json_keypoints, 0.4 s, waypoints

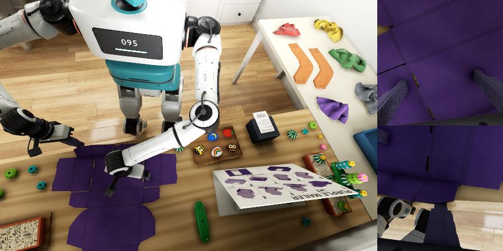R 384 -242 45, -2 26 -97, 10 -96 -26, 0. L 492 -3 15, 1 0 -100, -11 -99 0, 128. Base. Camera 589 163 819, -41 8 -91, -5 99 11
{"right": {"points": [386.5, -273.0, 160.8, 382.7, -232.8, 47.4, 384.8, -252.0, 42.3]}, "left": {"points": [491.2, -2.6, 134.8, 484.0, -76.2, 14.8, 500.5, 70.7, 14.7]}, "base": [0.0, 0.0, 0.000]}

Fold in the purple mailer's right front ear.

{"right": {"points": [432.9, -269.4, 159.8, 428.8, -229.2, 46.4, 430.9, -248.4, 41.3]}, "left": {"points": [489.2, -1.9, 121.8, 480.0, -75.7, 2.0, 498.7, 71.1, 1.6]}}
